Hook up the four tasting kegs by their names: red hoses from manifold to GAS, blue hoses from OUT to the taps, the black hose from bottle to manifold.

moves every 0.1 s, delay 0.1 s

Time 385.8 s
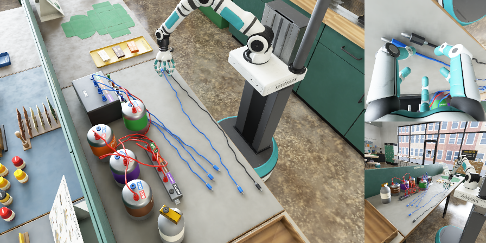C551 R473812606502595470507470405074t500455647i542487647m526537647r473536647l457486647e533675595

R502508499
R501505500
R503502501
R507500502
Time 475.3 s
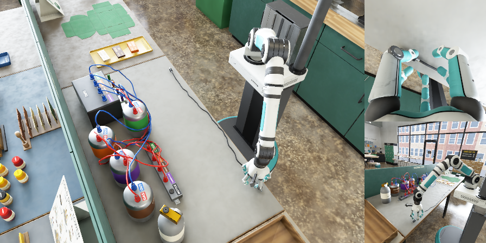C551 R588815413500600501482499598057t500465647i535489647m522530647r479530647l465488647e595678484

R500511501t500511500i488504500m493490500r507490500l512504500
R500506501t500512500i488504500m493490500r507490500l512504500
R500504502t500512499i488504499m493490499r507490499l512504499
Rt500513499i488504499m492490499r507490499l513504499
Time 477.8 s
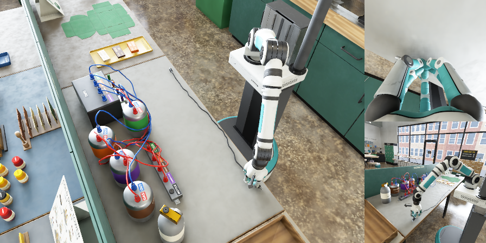C551 R586814412500600500481500598008t500488645i504497641m508507644r491510645l488499644e594680483

R482471500488487503500t500510494i493503495m490491492r510488491l515501491
R477471501485483505500t500513492i490505493m488489490r512485488l518502489
R472471501484481507500t500515490i488505490m486487487r514483485l521503486
R468473501483481510500t500517489i485506488m485484485r515481483l523503484
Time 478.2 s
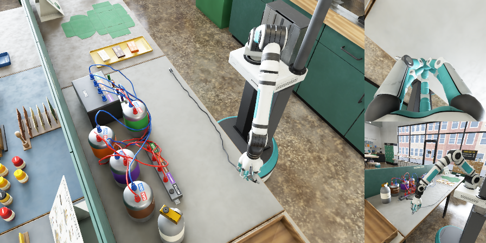C551 R576801411496598480460516590009t500487646i504497641m509507644r491510645l487499645e591667491

R467476501484482511500t500519488i483507486m483483483r517479481l526504482
R471482502487486511500
R475487502490489510500t500518488
R478489501491490509500
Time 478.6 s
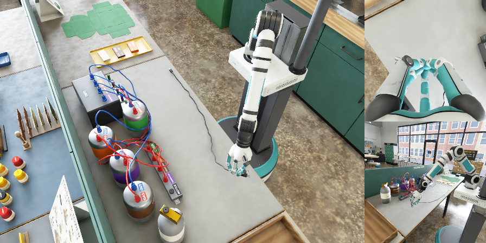C551 R563792410489590458437526573008t500488645i504497641m508506644r491510645l488499645e587658500

R474487500491489512500
R465487502490487517500
R461488502489487520500
R459489502490488522500
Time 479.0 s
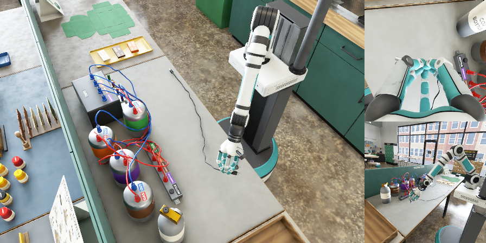C551 R549787409480579443420520556008t500488645i504497641m508506644r491510645l488499645e583656504

R460490502492490524500
R461492501494491526500
R463495500496492527500
R464496499497494526500
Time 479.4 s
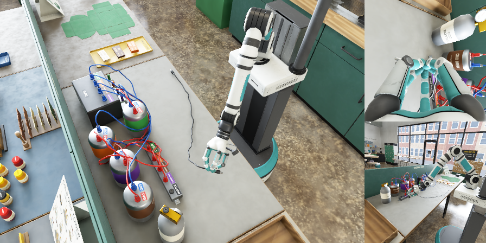C551 R531783409463562430409493542008t500488645i504497641m508506644r491510645l488499645e577658504

R465497498498495526500
R466499497499496527500
R467501496500497528500
R468503495501498528500
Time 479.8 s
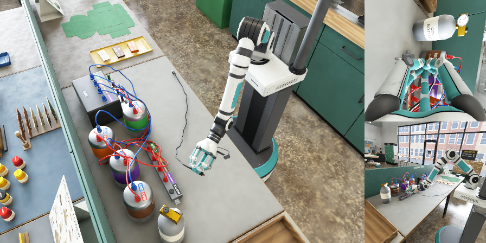C551 R515782407448542426416458535007t500488645i504497641m508506644r491510645l488499645e571665500

R470505494502500527500t500515490i487506490m486486486r515482485l522504485
R471507493502501527500t500517489i484507488m485484484r516480483l524504483
R473509491502502527500t500518488i483507487m484483483r517479482l525505482
R476511491502503526500
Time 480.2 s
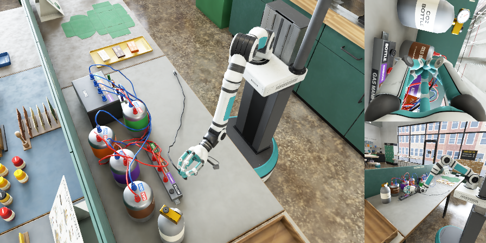C551 R499785403433516427445423533008t500488645i504497641m508506644r491510645l488499645e564684491

R480512491501503522500i483507486r517479481
R484511491501502516500
R488509493500502509500
R492506495500501503500t500516490i486506490m486486487r515482485l522504486
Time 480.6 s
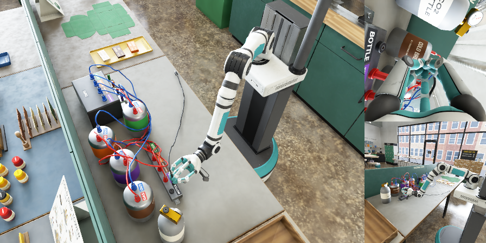C551 R491790399428500430467412533008t500488645i504497641m508506644r491510645l488499645e561701487

R497504498t500510494i494504496m491492493r510489491l514501492
R499500500t500508496i497503498m493495495r508491494l511500494
Rm492494495
hold
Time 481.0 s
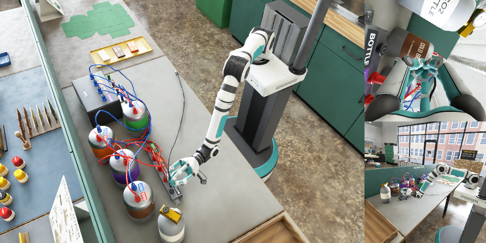C551 R490791398428500430468411533009t500487646i504497641m509507644r491510645l487499645e560702487

Ri496503498l512500494
hold
Rr509490493
Ri496503497
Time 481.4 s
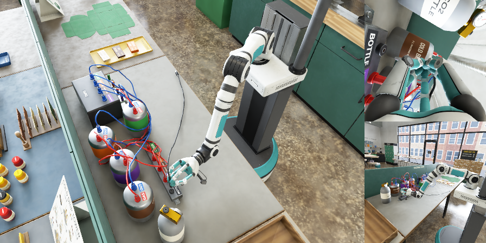C551 R490791398428500430467411533009t500487646i504497642m509507644r491510646l487499645e560702487

hold
Rl513501493
hold
hold
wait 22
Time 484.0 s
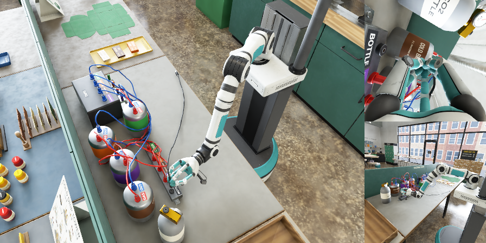C551 R490791398428500430467412533009t500487646i504497642m509507644r491510646l487499645e560702487

hold
hold
hold
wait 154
R504492496
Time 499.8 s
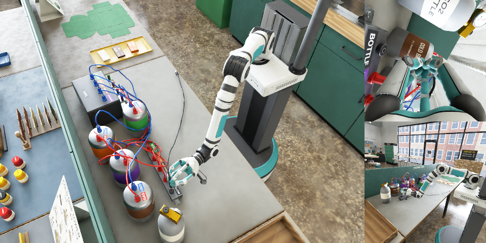C551 R490791398428500430467412533009t500487647i504497642m509507644r491510646l487499646e560702487

R509486491
R513483486
R516483481
R521484476
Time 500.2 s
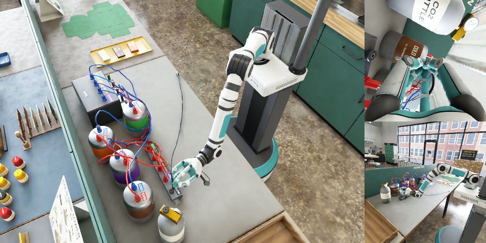C551 R494786392428500430467412533009t500487647i504497642m509507644r491510646l487499646e563700486

R523484473
R525484471
R525485471
R523488473
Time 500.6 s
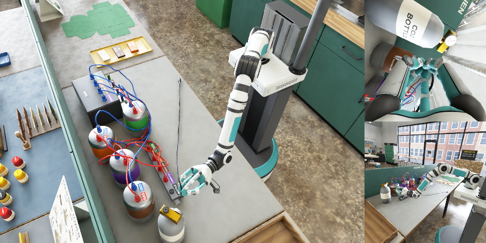C551 R505779380428500430467412533009t500487647i504497642m509507644r491510646l487499646e571698482

R521490476
R516492482
R510494490
R502498500
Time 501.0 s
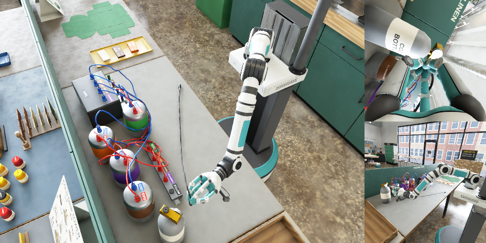C551 R513776370428500430467411533009t500487647i504497642m509507644r491510646l487499646e577700480

R495501508
R486504518
R480507527
R476509532
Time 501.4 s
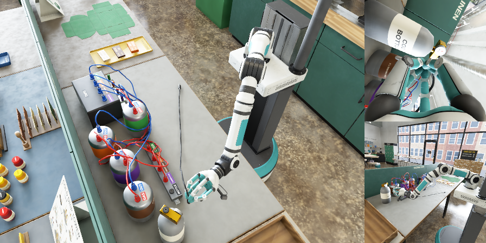C551 R509778374428500430467411533009t500487647i504497642m509507644r491510646l487499646e576699480

R474511535
R473513535
R475515533
R479515528
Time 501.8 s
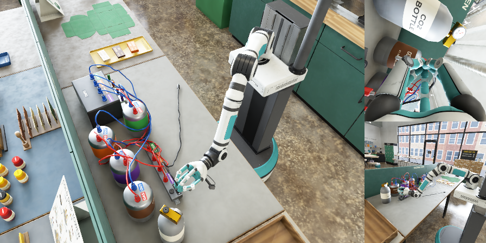C551 R497783389428500430467412533009t500487647i504497642m509507645r491510646l487499646e567698484

R484513522
R489511515
R494510510
R498505505
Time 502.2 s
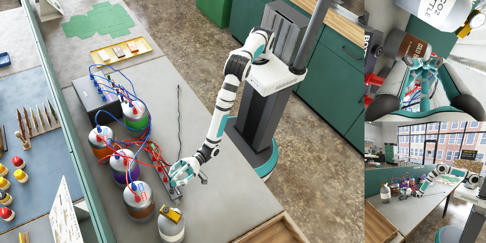C551 R491790397429500430467412533009t500487647i504497642m509507645r491510646l487499646e561701486

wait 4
R500499502
hold
hold
hold
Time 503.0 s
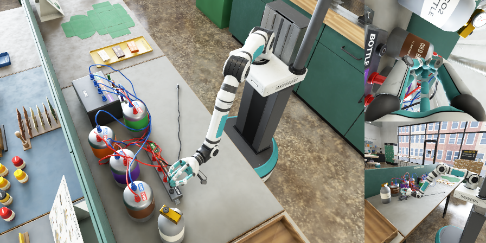C551 R490791398428500430467411533009t500487647i504497642m509507645r491510646l487499646e560702486

hold
hold
hold
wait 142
R501505499
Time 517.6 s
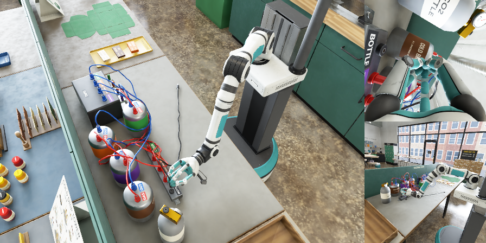C551 R490791398428500430467411533009t500487647i504497642m509507645r491510646l487499646e560702486

R501512498
R501511499
R500506501
R500505501
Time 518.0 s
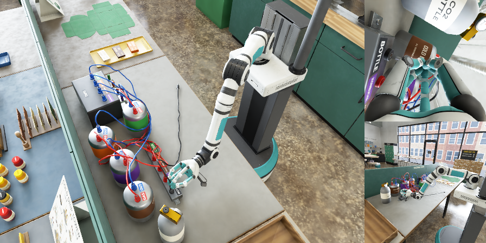C551 R491795397428500430467411533009t500487647i504497642m509507645r491510646l487499646e560706486

R500506501
R501507502
R500507503
R500505503
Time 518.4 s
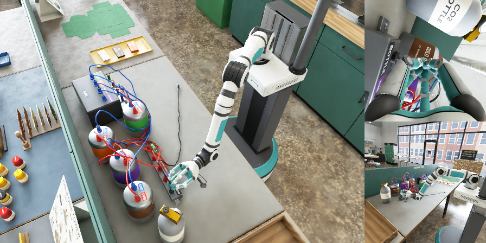C551 R490798397428500430467411533009t500487647i504497642m509507645r491510646l487499646e560710485

Rt500512493i493504495m489491492r511487490l516501491
Rt500514492i490504493m488488489r513485488l519501489
Rt500516490i488505491m486486487r514482485l522502486
Rt500518489i485506489m484484485r516480483l524503484
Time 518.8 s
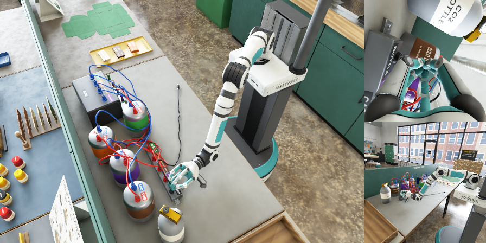C551 R490799397428500430468412533009t500487646i504497642m509507645r491510646l487500645e560711485

Rt500519487i483507486m483482482r517478480l526504481
Rt500520487i482507486m482481481r518477480l527504481
R500502501
R499502500
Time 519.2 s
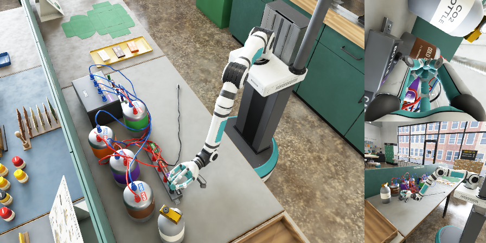C551 R490799397428500430468412533008t500489646i504497641m509507645r491510646l487500645e560711485

R501503501
R503503502
R503503503
R502504505
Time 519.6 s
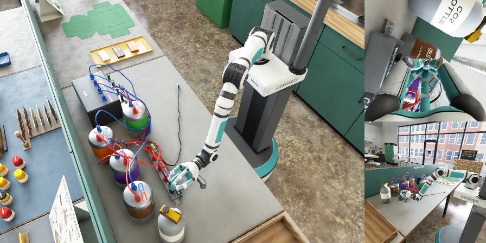C551 R490800396428500430468412534008t500489646i504498642m509507645r491510646l488500645e560712485

R500504505
R498504503
hold
R500503501
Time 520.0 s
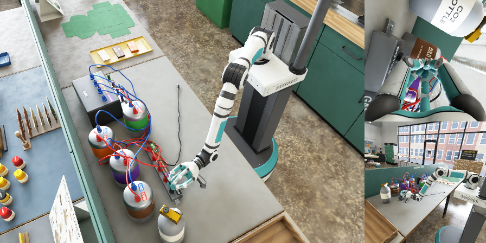C551 R490800397428499430468411534008t500489646i504498642m509507645r492510646l488500645e560712485

R501503501i482507485
hold
hold
R501507502506500495500
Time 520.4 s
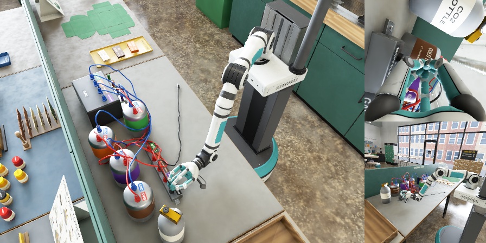C551 R490800397428500430468412534008t500489646i504498642m509507645r492510646l488501645e560712485

R501510502512500490500
R502514502515499487500
R502517503516499486500t500518488i482506486
R502520503516500487500t500517488m482480481r517476480l526501482
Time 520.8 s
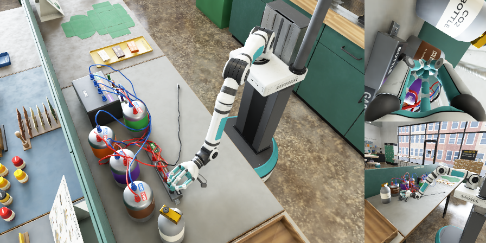C551 R490801396430516431458412523008t500491645i504499642m509508646r492512646l488502644e560705486

R502520502514500488500t500516489i483505487r516476481l525500484
R502522503513499489500m483480482r516476481
R503524504511499490500t500514490i483504488m483480482r515476482l524499485
R505525506i484503488r515477482
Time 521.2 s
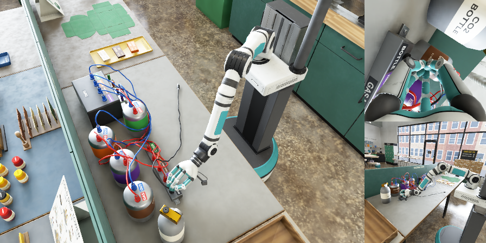C551 R490802395433537435446416508008t500492645i505500642m509509646r492513646l488504644e561697488

R505524507t500513491i484503489m483480483r515476483l523498486
R503516506r515476483
R501508505t500512491m484480483l524496486
R500507505504500497500
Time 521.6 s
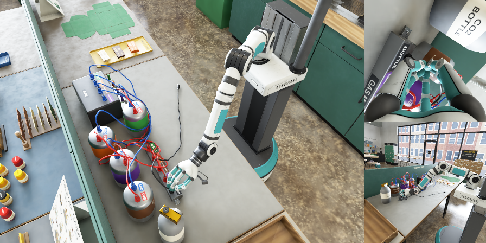C551 R490803395435541436443418505009t500492645i505501642m509510646r492514646l488505644e561695488

R501507504
Rt500514491i485503489m484482484r515478484l523499486
Rt500497502i508496505m498501501r499500501l499492503
R502508504t500497501i507496504m498501500r499499500l499494502
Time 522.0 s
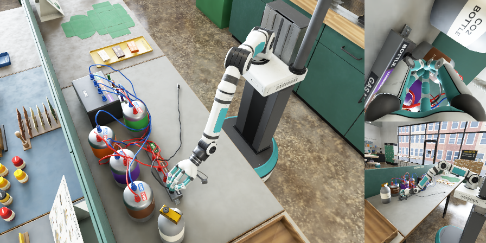C551 R490802396435543437442418503009t500491645i504500642m509509646r492513646l488503644e561694489

R502503504t500490502i514494506m503507501r495505501l492491503
R501498503t500478501i527490505m510518501r488514500l481487502
R500496502t500470501i535488504m515525500r484520500l473484501
R501495503t500473500i528491500m514522499r486519499l474488499
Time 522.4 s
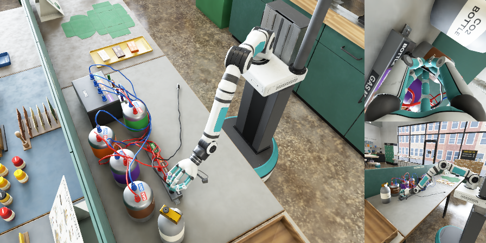C551 R491801396436545438441419502031t500478646i520493647m514518647r485520647l477496647e561692489

R506494508t500482499m510514499l483492499
R513493514501499500500t500492499l493496499
R520490522505496500500t500497500i503499500
R524486531511493499500
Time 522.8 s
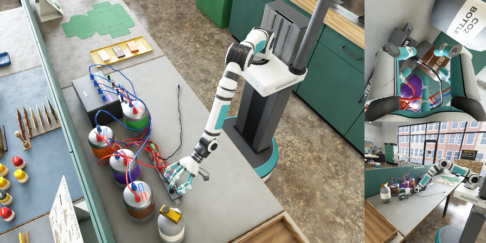C551 R493800399436546438441419501072t500455646i542487646m526536646r474535646l457486646e562688490

R525479541515490499500
R523472548516489500500
R518468552516490501500
R514467553515490502500
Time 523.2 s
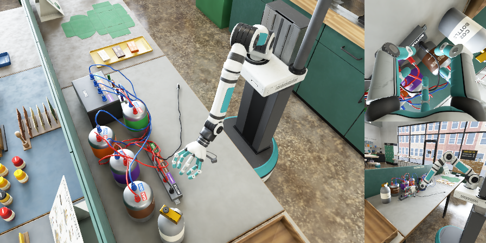C551 R504791416445558440442422477074t500455646i543486646m527536646r474536646l457486646e566668500

R510467554513490502500
R505468555512492502500
R502469557512493503500
R501471557512493503500
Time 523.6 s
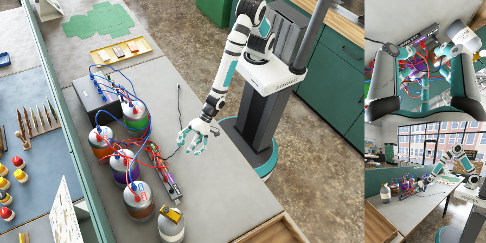C551 R509778439451568445450427454074t500455646i543486646m527536646r474536646l457486646e571649518

R499473558512494503500
R497475560512495503500
R496478561511496503500
R495482562511496503500
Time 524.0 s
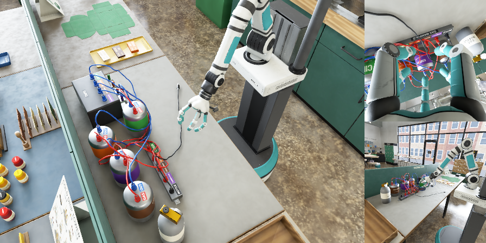C551 R509766464453575453458434437074t500455646i543486646m527536646r474536646l457486646e580637538

R493486563512497503500
R491489564513498502500
R490493565513499501500
R489498565513500500500
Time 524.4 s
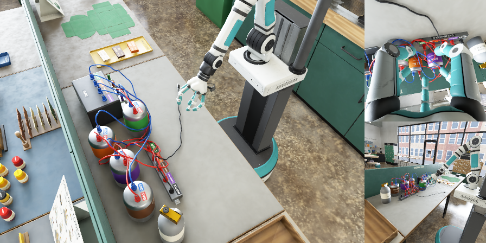C551 R507760491452580464465445425074t500455646i543486646m527537646r474536646l457486646e590632553

R488503566513500498500
R487507566513500496500
R487512564513500493500
R487518562512500491500
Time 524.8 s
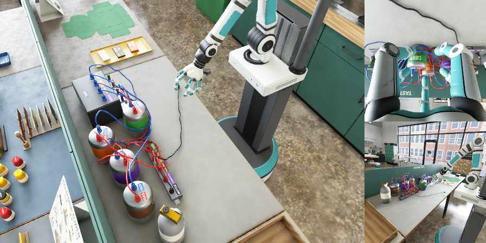C551 R503761518454586479464461415074t500455646i543486646m527537646r474536646l457486646e594631558

R487524560511499490500
R488528558510498488500
R489534554509497486500
R489539550508496485500
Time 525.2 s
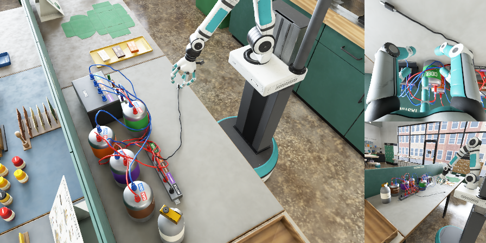C551 R498771544469595493462481410074t500455646i543486646m527537646r474536646l457486646e581633559

R489543544506494485500
R491545538504493485500
R494541528502493488500
R497533517501494491500
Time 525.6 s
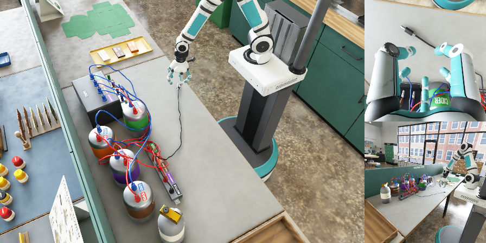C551 R494790563492600499468496405074t500455646i543486646m527537646r474536646l457486646e557643563

R500522508501497495500
R500512503
R501504501
hold
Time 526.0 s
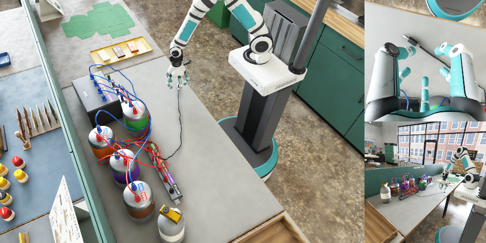C551 R494801568501600500473500404074t500455646i543486646m527537646r474536646l457486646e546651565

hold
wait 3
R501500500
R501500499
hold
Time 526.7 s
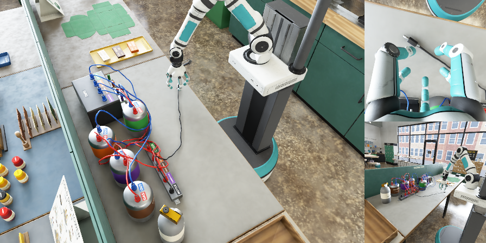C551 R494801567500600500473500404074t500455646i543486646m527537646r474536646l457486646e546651565

hold
hold
R504511505t500503500i497501500m498497500r502498500l503501500
R508523509500501500500t500506500i494502500m496495500r504495500l506502500
R509529509t500509500i491503500m494492500r506492500l509503500
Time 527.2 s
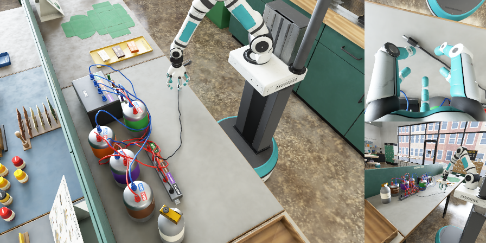C551 R494803568500600500473500404073t500455646i542486646m526536646r474536646l457486646e545652565

R508529507500501501500t500511500i489503500m493491500r506491500l510504500
R505525505t500511500i489504500m493490500r507491500l510504500
R503519502t500511500i489504500m493490500r507491500l511503500
R502512501t500511500i489504500m493490500r507491500l511503500
